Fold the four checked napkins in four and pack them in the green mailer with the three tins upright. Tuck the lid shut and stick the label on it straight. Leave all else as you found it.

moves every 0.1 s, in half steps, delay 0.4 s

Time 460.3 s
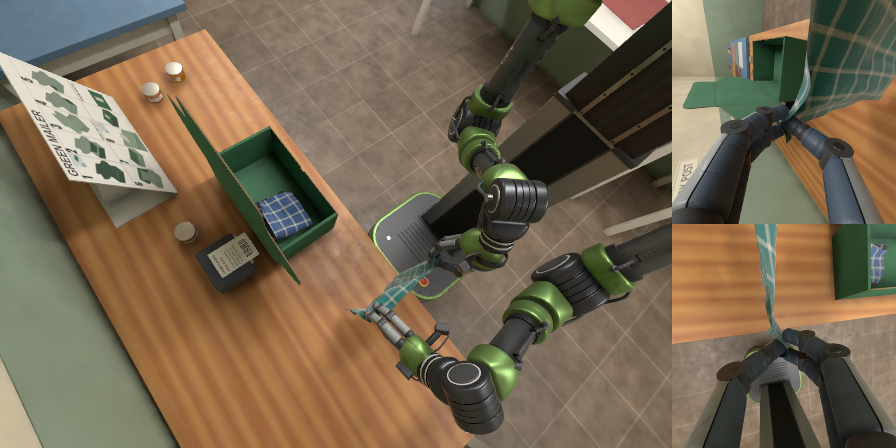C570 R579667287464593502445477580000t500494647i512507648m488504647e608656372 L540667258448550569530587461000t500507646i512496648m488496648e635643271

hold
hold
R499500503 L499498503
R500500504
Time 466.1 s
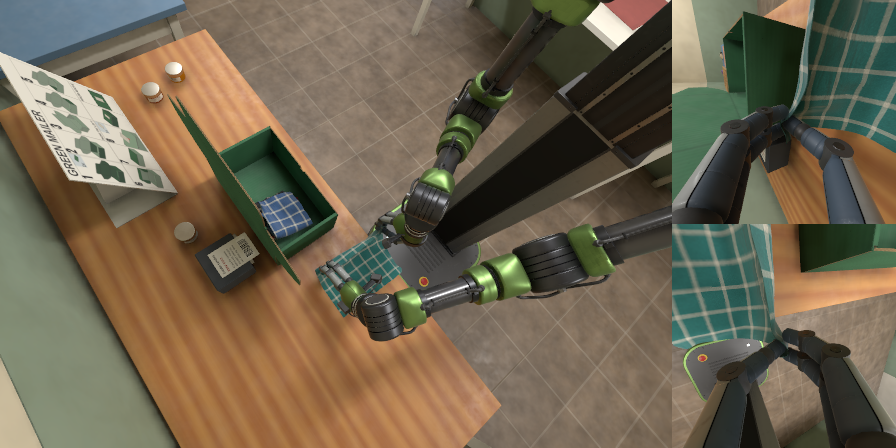C570 R559703317470590532447456573000t500494647i512507648m488504647e611657385 L519703287448550569530587460000t500507646i512496648m488496648e623638281

R529526464503500501500 L529524464
R528526465503500501500 L528526465496500497500
R526528466 L528526467
R526532466503500501500 L527528467496500497500
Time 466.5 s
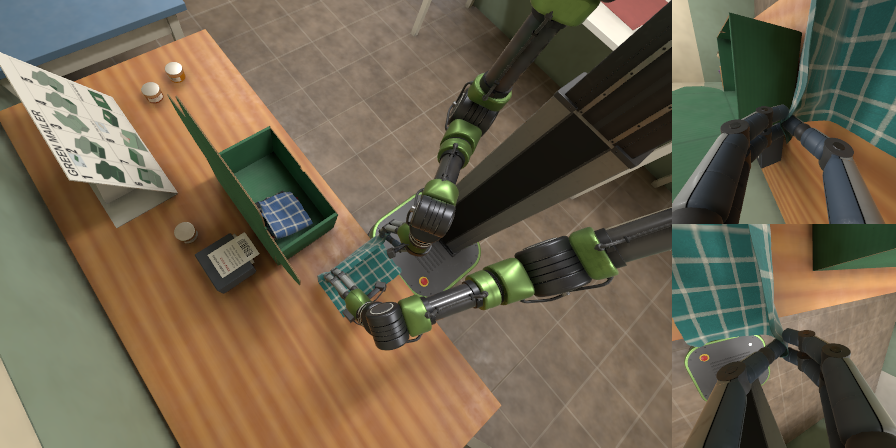C570 R563707311469589534448454572000t500494647i512507648m488504647e609657382 L523707282449552569531586459000t500507646i512496648m488496648e625639279

R528536465503500501500 L528532467496500497500
R528540465504500503500 L528534465496500497500
R528542467 L528536465496500497500
R526542466502500504500 L528536465496500497500
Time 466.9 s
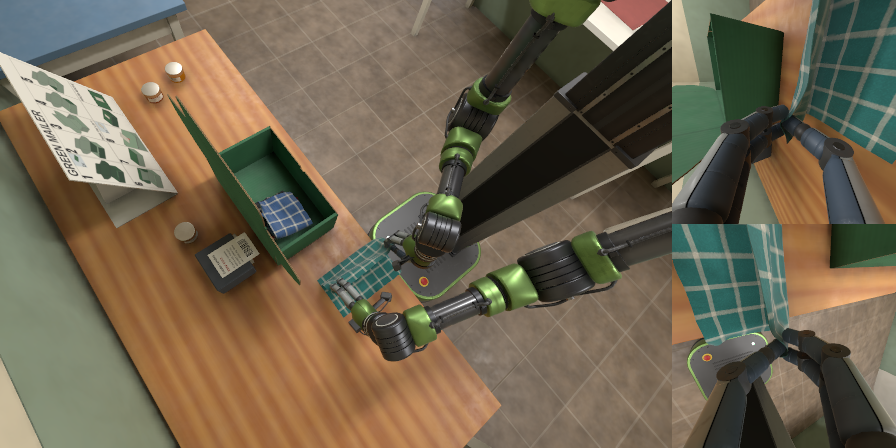C570 R567712306469588536448453571000t500494647i512507648m488504647e608657378 L528712276450553568532585457000t500507646i512496648m488496648e626639277

R525540468 L527536467495500498500
R522536472501500502500 L524532471
R520530477501500502500 L519526475496500497500
R516524482501500502500 L516520482
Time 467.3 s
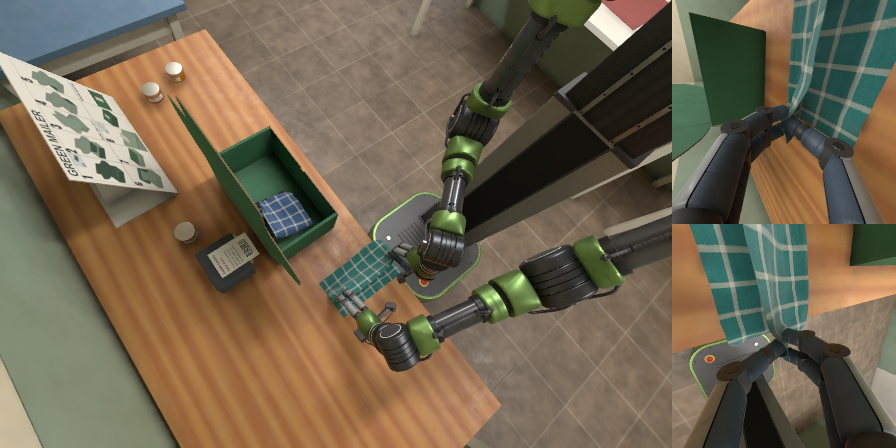C570 R571719300468587538449450570000t500494647i512507648m488504647e607656373 L532718270450555567533583456000t500507646i512496648m488496648e626638274

R510514489 L511512490
hold
hold
hold
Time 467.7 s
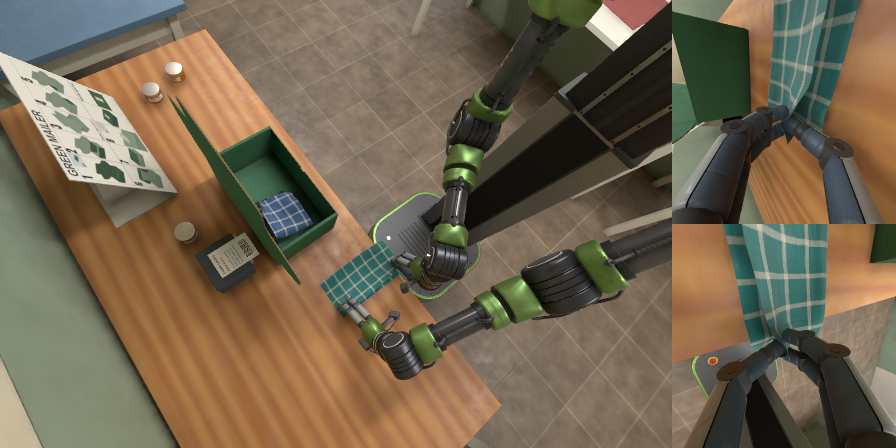C570 R574724295467586539449449569000t500494647i512507648m488504647e606655369 L535723265451557566534582454000t500507646i512496648m488496648e625637271

hold
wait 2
Rt500509496i500492496m500495498 Lt500496498i500502498m500504498
Rt500501498i500498498m500501499 Lt500501499i500497499m500498499
Rt500496499i500503499m500505500 L502496499t500504499i500494499m500495499
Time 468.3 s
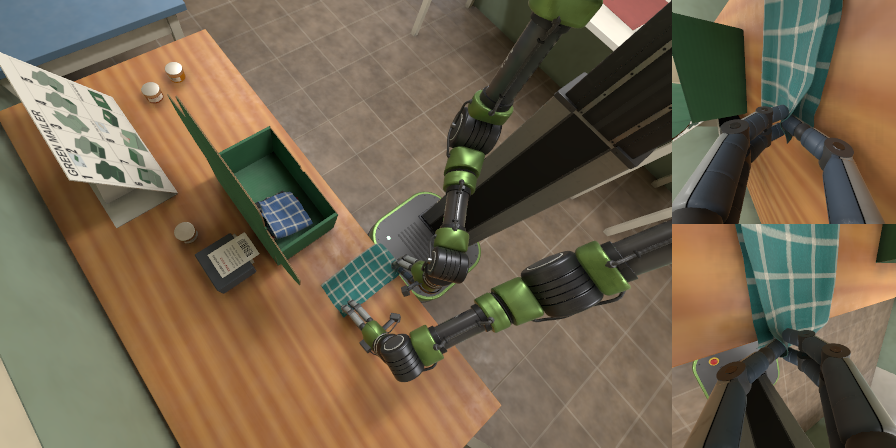C570 R575725294467586539449449569000t500494647i512507648m488504647e606655368 L536724265451557566535582454000t500507646i512496648m488496648e625636271

Rt500495499i500503499m500506500 Lm500494499
Rt500495499i500504499m500505500 Lt500504500i500495500m500495499
Rt500497500m500503500 L501498502t500501500i500498500m500497500
Rt500499500i500501500m500501500 Lm500499500
Rt500498500i500502500m500502500 Lt500502500i500498500m500498500
hold
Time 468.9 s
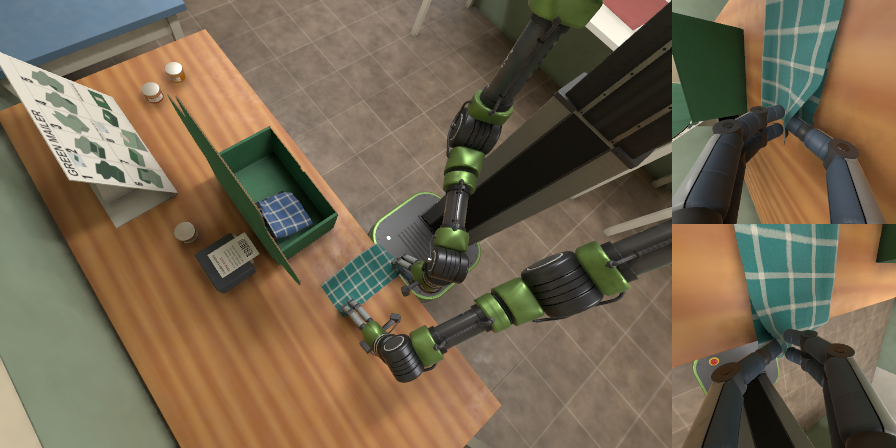C570 R575725294467586539449449569003t500490645i512509647m488509647e606655368 L536724264451557566535582454003t500511645i512491646m488491647e625636271

R503498501t500497500i500503500m500503500 L503496501t500503500i500497500m500497500
hold
R502498499t500497500i500504500m500504500 Lt500504500i500496500m500496500
R502498499m500503500 Lt500503500
Rt500498500m500502500 L504496500
hold
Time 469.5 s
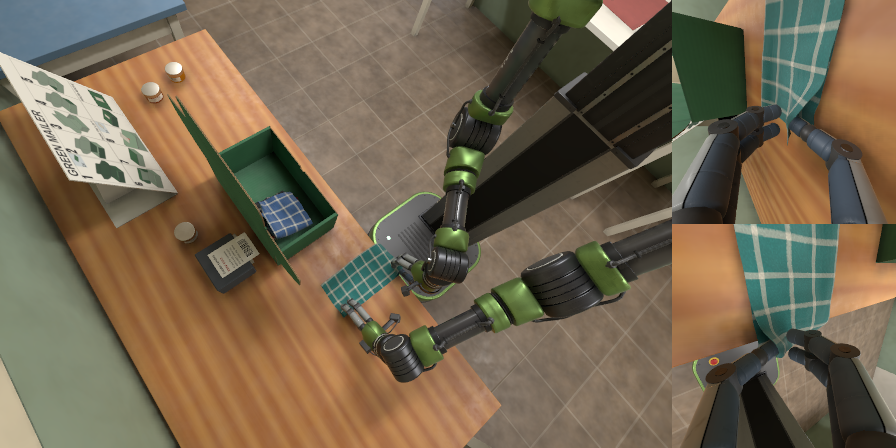C570 R575725294467586539449449569009t500486645i512512646m488512646e606655368 L536724264451557566535582454009t500513645i512488647m488488646e625636271

R503498501t500498500i500501500m500501500 Lt500501500i500499500m500498500
R504496498i500501500 L504498500i500499500m500499500
R506496495t500499500 L505496497
R512494488 L509494491
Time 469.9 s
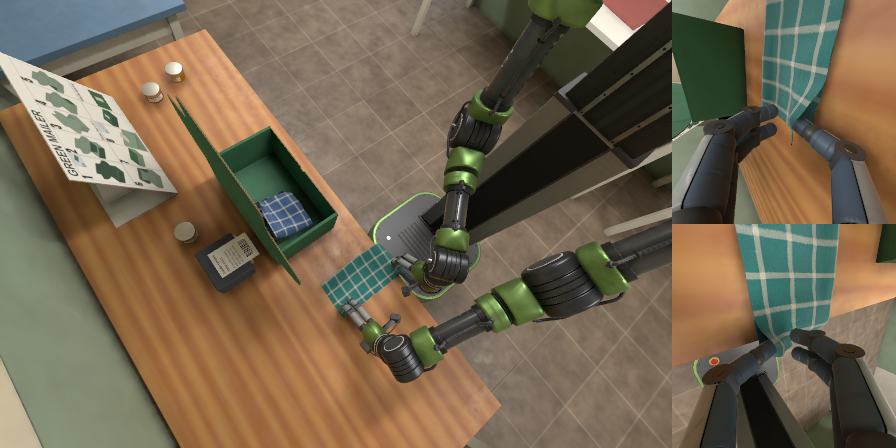C570 R575725294467586539449449569015t500484645i512515646m488515647e606655368 L536724264451557566535582454015t500517645i512485647m488485646e625637271

R517494481 L514494487
R521492475 L519492480
R524492471 L524492475
R525490473 L527490472
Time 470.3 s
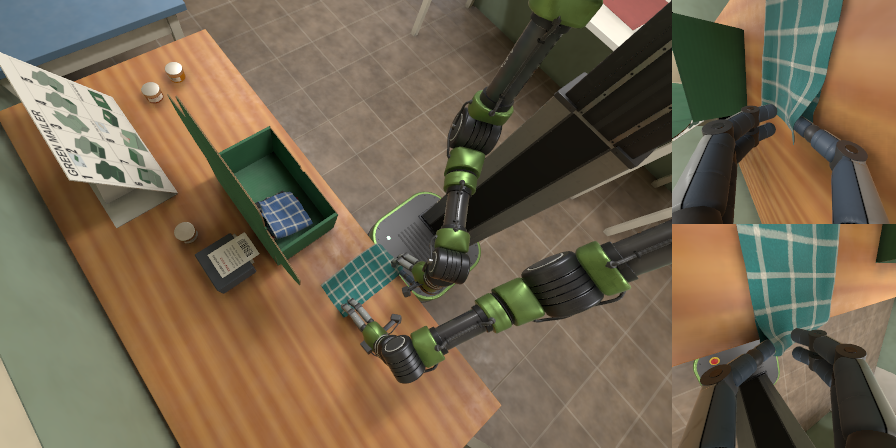C570 R576725293467586539449449569017t500482645i512516646m488516647e606655367 L536723264451557566535582454017t500517645i512484647m488484646e626637271

R522488476t500499500i500502500m500502500 L530490470t500502500i500498500m500498500
R517484485503496501500 L532484469498498501500
R515478495503490501500t500497500i500503500m500503500 L535478466497496499500t500503500i500497500m500497500
R515472499503480501500t500498500 L539470466496492497500
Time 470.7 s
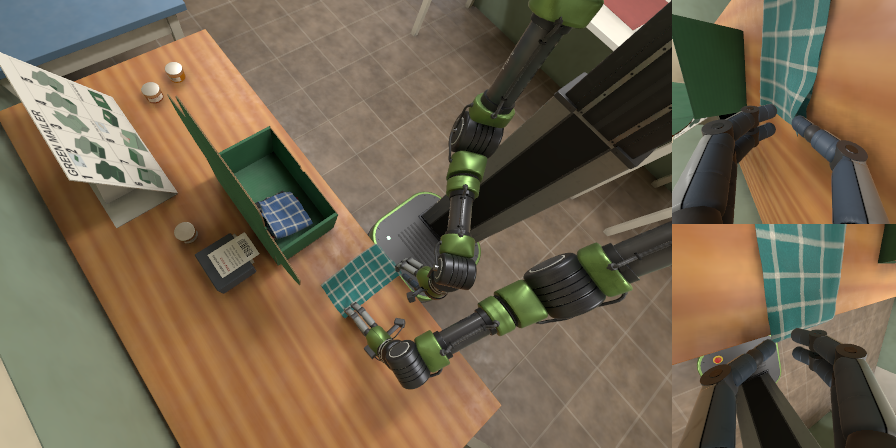C570 R579724289466586539449449569017t500482645i512516646m488516647e606654363 L539722260451557566535582454017t500517645i512484647m488484646e629639270

R516468506502472504500t500497500i500503500m500503500 L541466465494490496500t500502500i500497500m500497500
R517468508502466504500i500502500m500502500 L542462467493488494500i500498500m500498500
R517470512504464505500t500497500i500503500m500503500 L543460469492486493500t500502500i500498500m500498500
R515474513504462505500i500502500 L541460470492482493500
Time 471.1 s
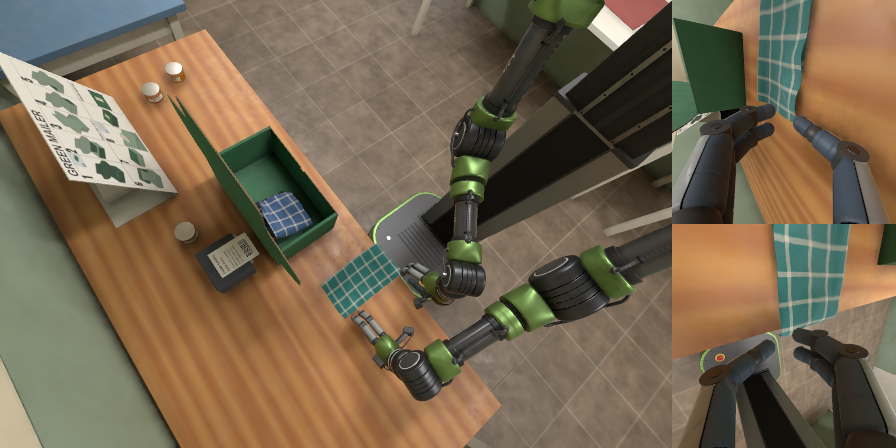C570 R582721286465585539447448567021t500481645i512518646m488518647e607654362 L544720254451558565536581454021t500520645i512482647m488482646e635643270

R511480515505462506500t500497500i500503500m500503500 L542460471492478493500t500502500i500498500m500498500
R509484520505462506500i500502500 L541460474494472492500
R505488524506460508500t500497500i500503500m500503500 L543460473494466492500t500502500
R502490528506460508500m500502500 L542460476495460489500i500499500m500499500
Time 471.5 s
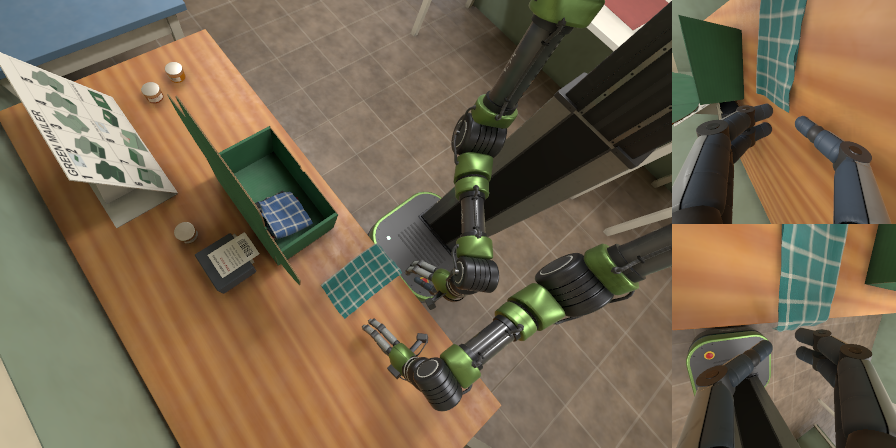C570 R584716287456584532437446555027t500478645i512521647m488521647e609655365 L551714248448562558542578454026t500522645i512479647m488479647e643647273

R500492533508460507500t500497500i500503500m500503500 L543460478493458490500i500499500m500499500
R498492534508462507500 L540462481493458490500t500501500i500499500m500499500
R496494533505464506500t500497500i500503500m500503500 L536464483493460490500t500501500i500498500m500498500
R497496530505468506500 L529470486496464491500t500501500
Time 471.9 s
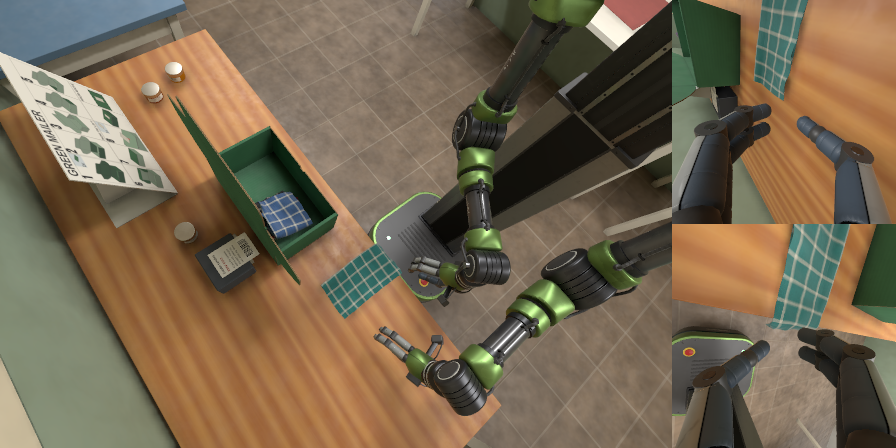C570 R585713290447581524428442538032t500475646i512524647m488524647e610656371 L558708243442567547553574458029t500524645i512478647m488478647e650651277

R498496523504474505500t500499500 L523474489497470493500
R499496516504484503500 L516484492497480495500
R500498509501492502500
hold
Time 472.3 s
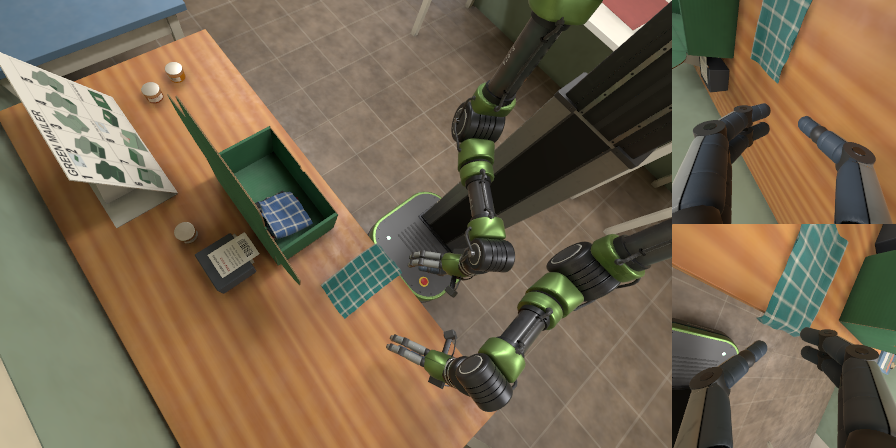C570 R585712295439578514424438520038t500472646i512527647m488527647e611657378 L564702239437572529566569470032t500525645i512476647m488476647e656653281

R501500502
hold
hold
hold
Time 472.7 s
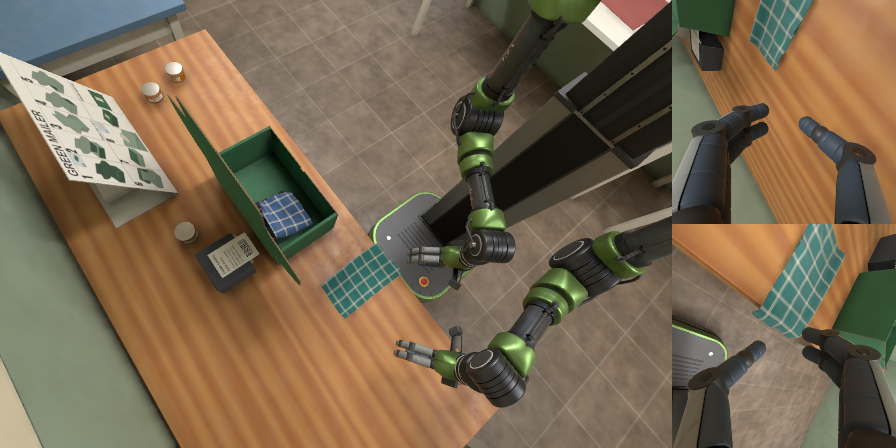C570 R584712297437577509424436511040t500471646i512528647m488528647e611657380 L567699237437574521571567477033t500525645i512475647m488475647e657654282

hold
L500498504
R499500503
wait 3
R502506508499492507500t500499500i500501500m500501500
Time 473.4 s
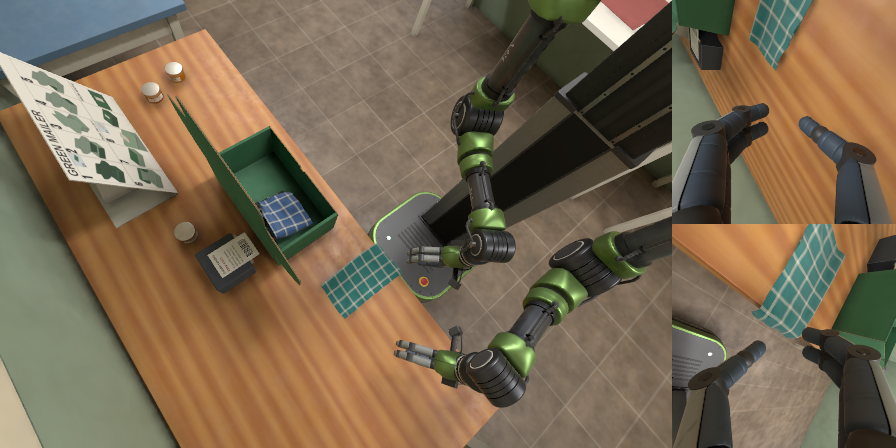C570 R584712297437577509424436511040t500471646i512528647m488528647e611657380 L566699237437574521571567477033t500525645i512475647m488475647e657654282

R501512515500482513500t500498500i500502500m500503500
R499518521499474521500
R499522525498470523500t500497500i500503500m500503500
R498526528497466526500
R496528529496464529500t500497500i500503500m500503500
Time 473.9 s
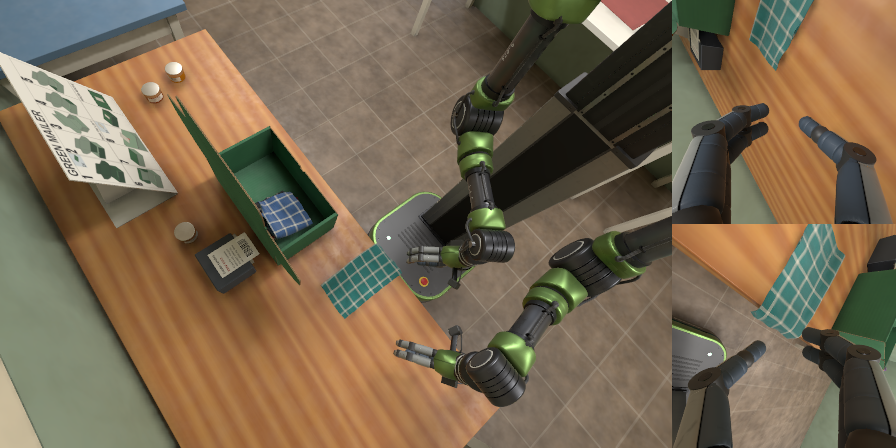C570 R584713298435576508425435510041t500471646i512528647m488528647e611657382 L566699237437574521571567477033t500525645i512475647m488475647e657654283

R496530529496462529500m500502500
R495530527496462529500t500497500i500503500m500503500
R495532527496462529500
R494532525496464529500t500498500i500502500
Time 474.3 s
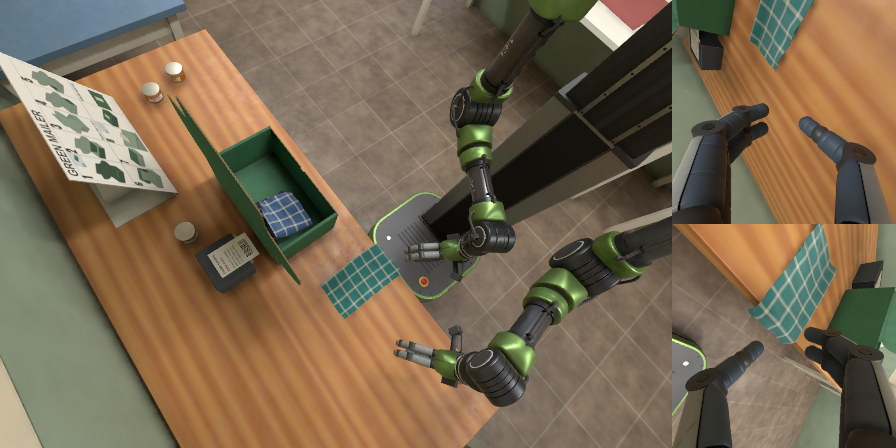C570 R583716301425566495434425498046t500468646i512531647m488531647e611657391 L566699237437574521571567477033t500525645i512475647m488475647e657654283

R491536524493466528500
R490538520491470528500
R488540517487472528500
R489540514486472527500t500499500i500501500m500501500
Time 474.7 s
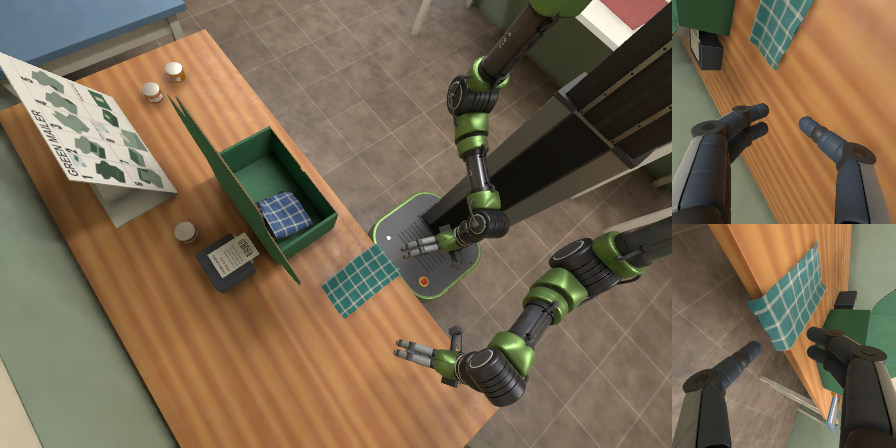C570 R582721305418553477449415487052t500465646i512534647m488534647e609656400 L566699237437574521571567477033t500525645i512475647m488475647e657654282

R489540514485474525500
R491538513489476523500t500499500
R491532509491480518500i500501500m500501500
R491524504493486514500
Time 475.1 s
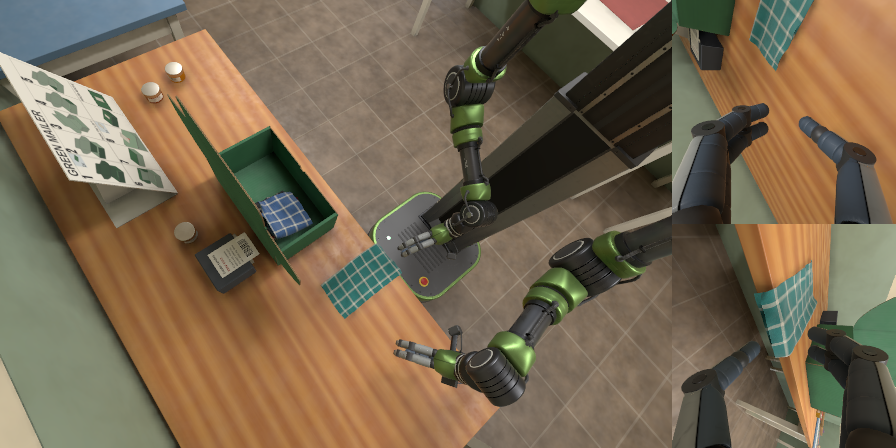C570 R580727308416537460466407484053t500464646i512534647m488534647e608655406 L566699238437574521571567477033t500525645i512475647m488475647e657654282

R489516501495492509500
R487508495
R482504491
R479502488
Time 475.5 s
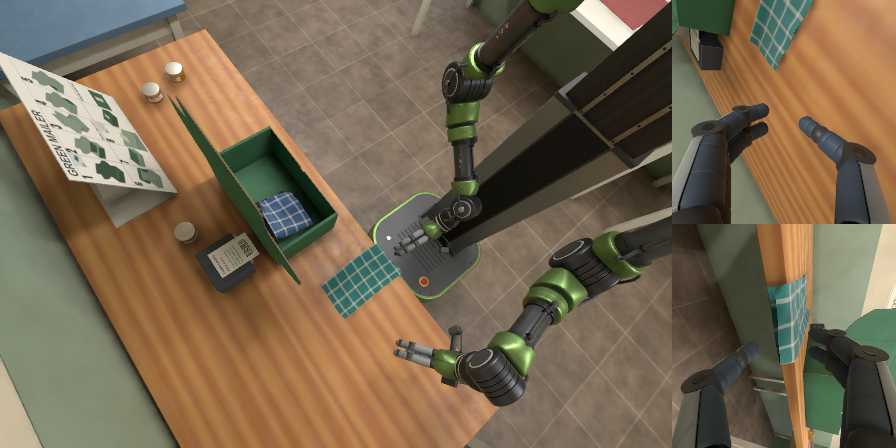C570 R578733309419524447480403487054t500464646i512535647m488535647e607655407 L566699238437574521571567477033t500525645i512475647m488475647e657654282

R476500487
R477500484
R476500482
R479500483
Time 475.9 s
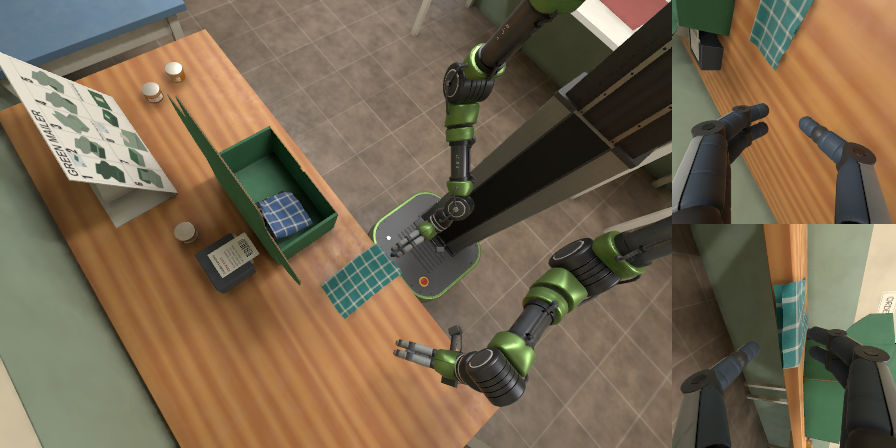C570 R576735308419521445483402488055t500464646i512535647m488535647e609655406 L566699237437574521571567477033t500525645i512475647m488475647e657654282

R480500485
R484500490
R490500494
hold
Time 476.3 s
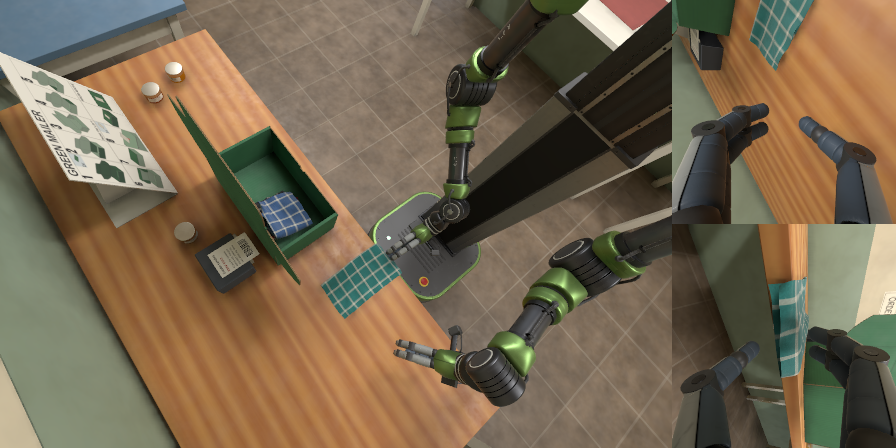C570 R571735305419521445483402488055t500464646i512535647m488535647e610656403 L566699238437574521571567477033t500525645i512475647m488475647e657654282

hold
hold
R497494499
R496490497
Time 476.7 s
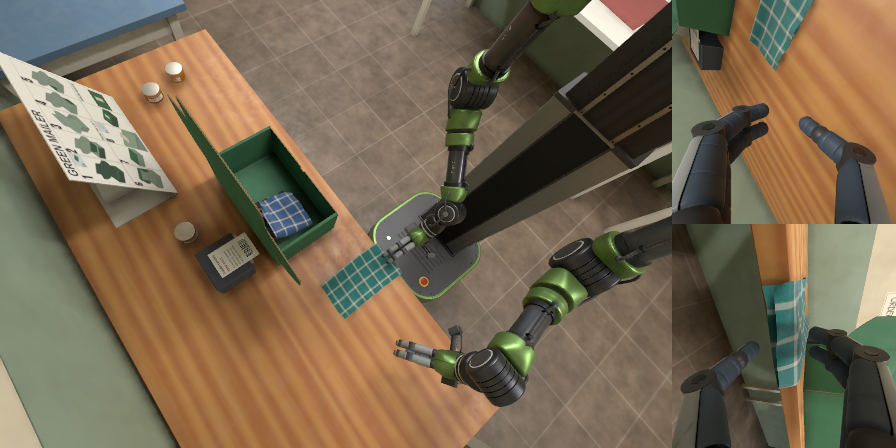C570 R569735303419521445483402488055t500464646i512535647m488535647e611656402 L566699237437574521571567477033t500525645i512475647m488475647e657654282

R495486498
R495486498
R498486501
R503484501
R507484506
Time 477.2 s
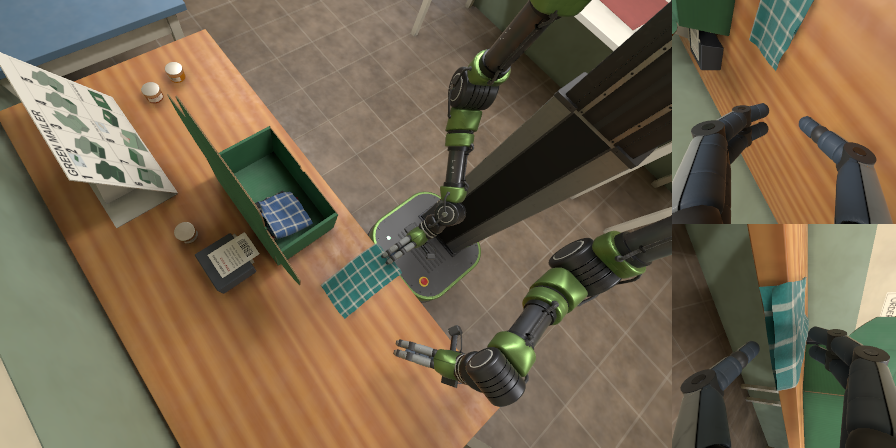C570 R568734303419521445483402488055t500464646i512535647m488535647e611656402 L566699237437574521571567477033t500525645i512475647m488475647e657654282

R509484505
R507484506
R504484505
R504484503
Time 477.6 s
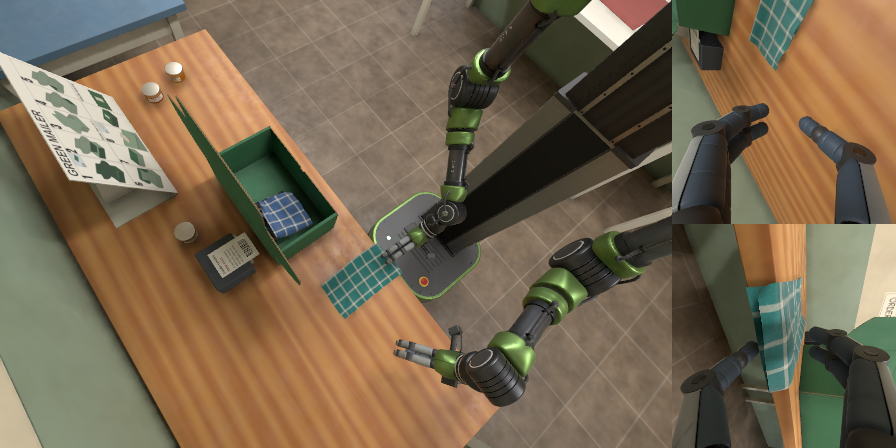C570 R568732303419521445483402488055t500463646i512535647m488535647e611656404 L566699237437574521571567477033t500525645i512475647m488475647e657654282

R504484503
R504488503
hold
hold
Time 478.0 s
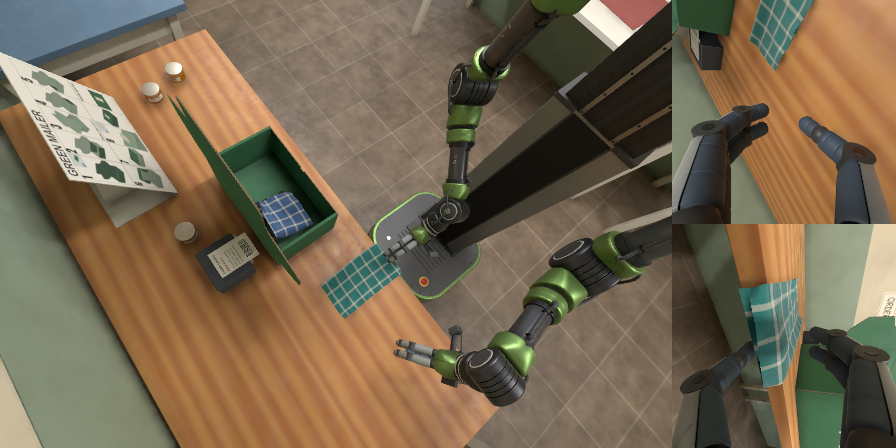C570 R569729303419521445483402488055t500463646i512535647m488535647e611655406 L566699238437574521571567477033t500525645i512475647m488475647e657654282

hold
hold
R503498501t500504500i500497500m500497500
hold
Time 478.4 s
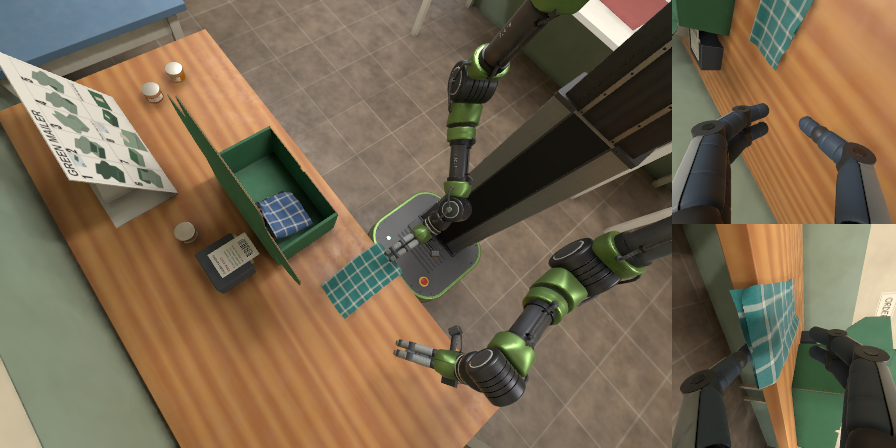C570 R569728304419521445483402488055t500463646i512535647m488535647e611655407 L566699237437574521571567477033t500525645i512475647m488475647e657654282

R504496503t500502500i500498500m500498500
Rt500506499i500495499m500495499
Rt500502500i500499500m500498500
Rt500505499i500496499m500496499
R503498501t500500501i500499500m500499500
Rt500503500i500498500m500498500
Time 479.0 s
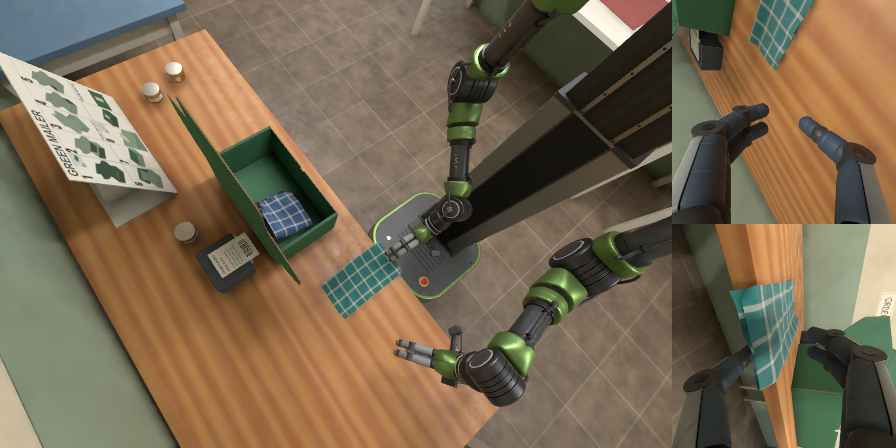C570 R569727304419521445483402488050t500466646i512533647m488533647e611655407 L566699237437574521571567477033t500525645i512475647m488475647e657654282

R504496503i500498501m500498501
Rt500504500i500496501m500496501
Ri500496500m500495500
Rt500502500i500499500m500498500
Rt500506499i500496499m500496499
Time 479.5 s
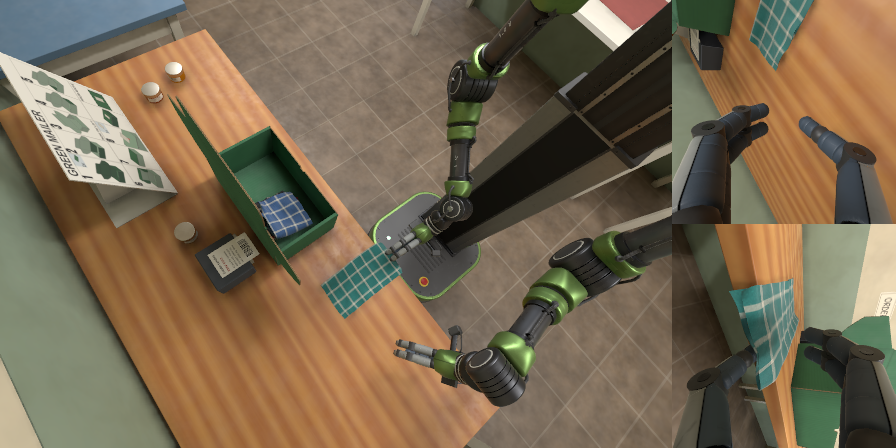C570 R570727304419521445483402488041t500471645i512529646m488529646e611655407 L566699237437574521571567477033t500525645i512475647m488475647e657654282

Rt500502500i500499500m500498500
Rt500504499i500496499m500496499
R503500501t500500501i500500501m500499500
R504502503t500503499i500497499m500498499
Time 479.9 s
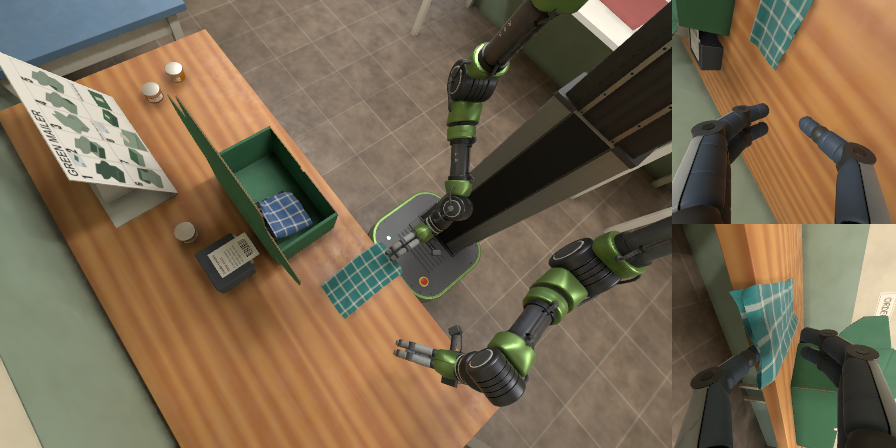C570 R570727304419521445483402488034t500475645i512526647m488525647e611655407 L566699238437574521571567477033t500525645i512475647m488475647e657654282

R504504503t500502500i500498500m500498500
R504506503t500501500i500499500m500499500
Rt500504499i500497500m500497500
R503506501t500504501i500496501m500496501
R503506501
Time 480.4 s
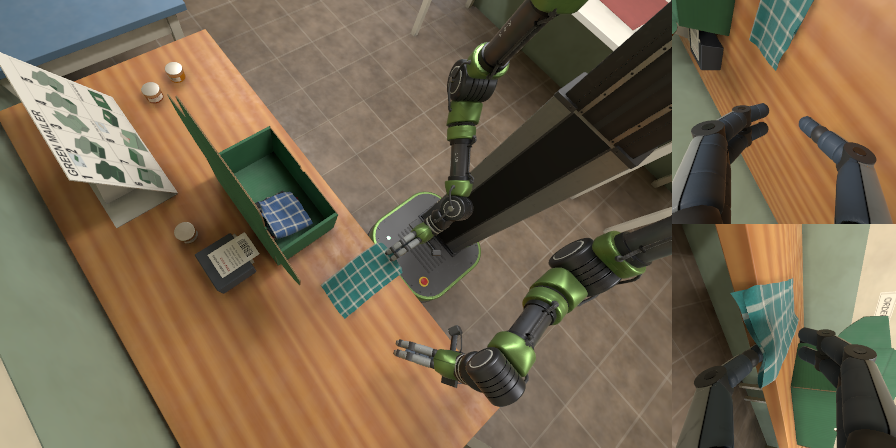C570 R570727304419521445483402488027t500478645i512523646m488522646e611655407 L566699237437574521571567477033t500525645i512475647m488475647e657654282

R504506503t500503501i500496500m500496500
R504504503t500504500i500494500m500495500
R504504503t500506500i500494500m500495500
R504506503i500495500m500495500
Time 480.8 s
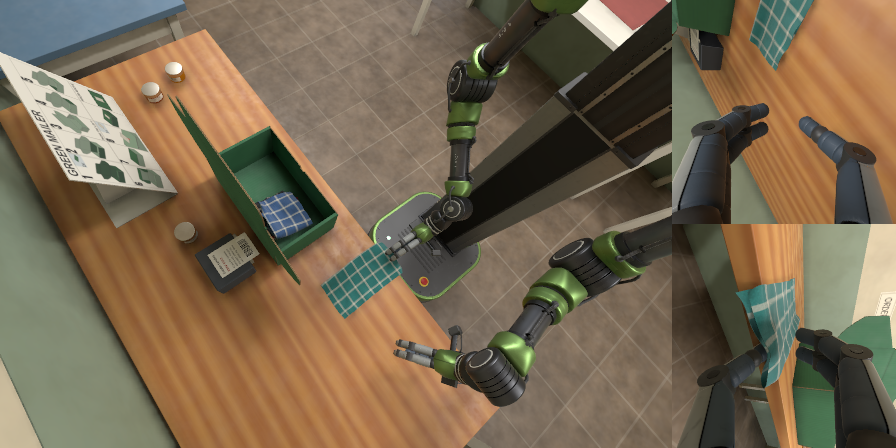C570 R570729304419521445483402488020t500482645i512520647m488519647e611655407 L566699237437574521571567477033t500525645i512475647m488475647e657654282

Rt500505500i500494500m500495500
R502506504t500505500i500494500m500495500
R502506504t500505500i500494500m500495500
Rt500505500i500494500m500495500
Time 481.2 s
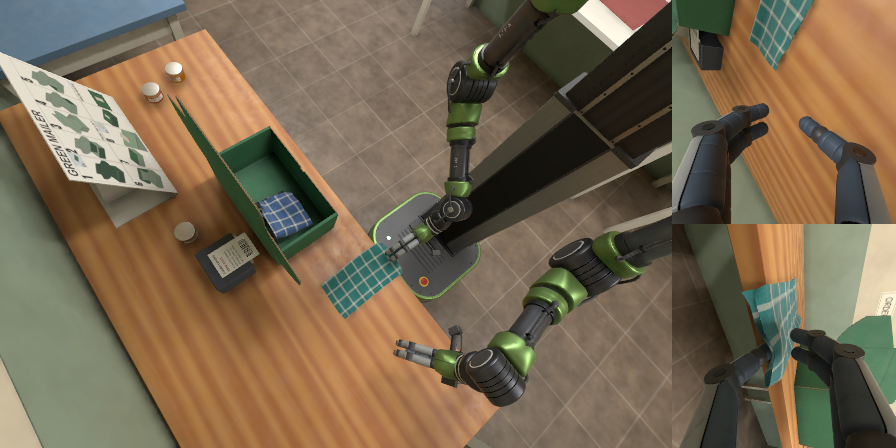C570 R571729304419521445483402488010t500487646i512514647m488514647e610655406 L566699238437574521571567477033t500525645i512475647m488475647e657654282

Rt500506500i500494500m500494500
Rt500506500i500494500m500494500
Ri500493499m500494499
Rt500504498i500495498m500496498
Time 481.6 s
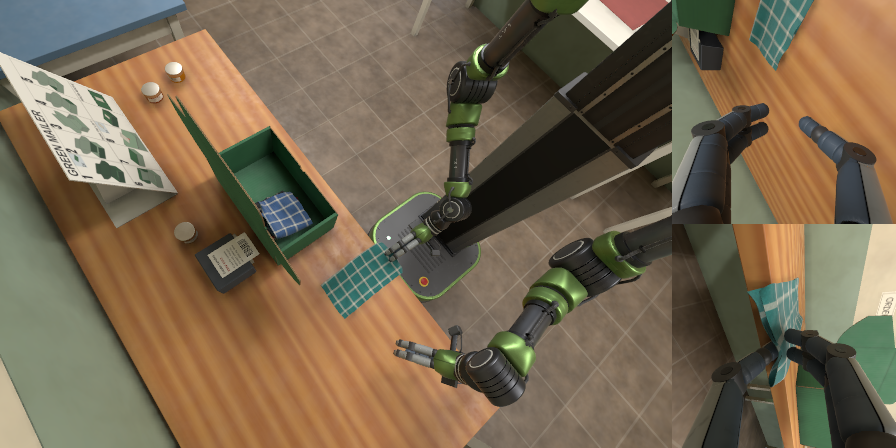C570 R571731305419521445483402488000t500493646i512508647m488508647e610655406 L566699237437574521571567477033t500525645i512475647m488475647e657654282

Rt500509496i500492497m500493497
Rt500512494i500489495m500490496
Rt500513494m500489496
Rt500513494i500489495
hold
R502494499
R502486499501500497500
R500474500503500496500
R500466500502498495500
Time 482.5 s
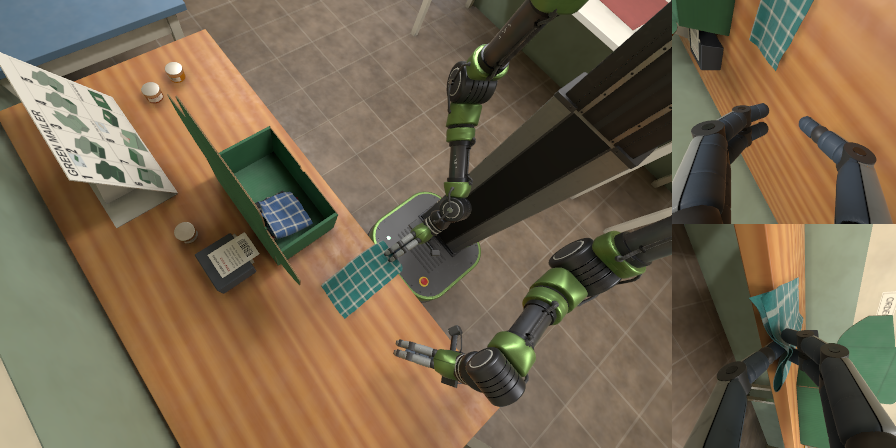C570 R571731305419521445483402488000t500494647i512506648m488506648e610655406 L566699237437574521571567477033t500525645i512475647m488475647e657654282

R497456499504498494500
R494446496
R488434493505498496500
R481422489505498496500
